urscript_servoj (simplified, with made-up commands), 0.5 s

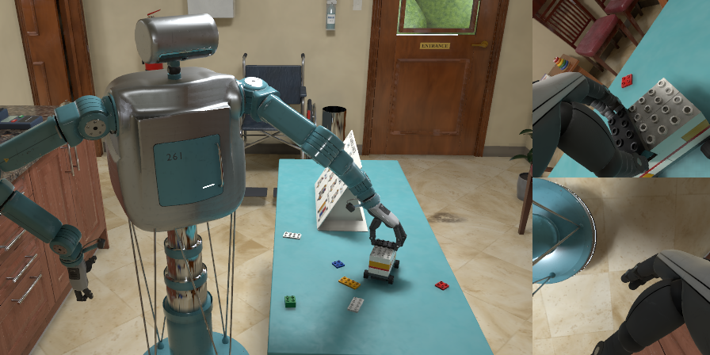R joints -14 74 -61 117 -138 46 -96, -3 -303 767, -73 41 -55, 45 -33 -83, 96, tips 15 -12 123, 21 106 124, 4 106 125. L joints 80 12 135 94 -22 -55 -109, 332 574 822, 0 0 -100, -77 -63 0, 57, tips 15 -12 124, 21 -84 125, 4 -84 125. Torso joints 390. Base. Camera 1472 -440 1707, -82 42 -40, 46 89 0
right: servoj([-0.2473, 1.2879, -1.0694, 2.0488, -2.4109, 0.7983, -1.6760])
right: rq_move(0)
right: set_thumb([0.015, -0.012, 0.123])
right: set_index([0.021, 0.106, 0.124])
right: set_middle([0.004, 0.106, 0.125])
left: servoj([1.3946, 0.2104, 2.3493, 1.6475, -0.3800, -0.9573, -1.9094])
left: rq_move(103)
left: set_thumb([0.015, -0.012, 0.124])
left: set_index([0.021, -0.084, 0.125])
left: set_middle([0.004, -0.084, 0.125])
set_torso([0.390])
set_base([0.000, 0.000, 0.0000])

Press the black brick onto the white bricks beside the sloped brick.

left: servoj([1.3868, 0.2102, 2.3541, 1.6379, -0.3710, -0.9474, -1.9053])
left: rq_move(142)
left: set_thumb([0.018, -0.051, 0.114])
left: set_index([0.020, -0.057, 0.120])
left: set_middle([0.004, -0.069, 0.122])
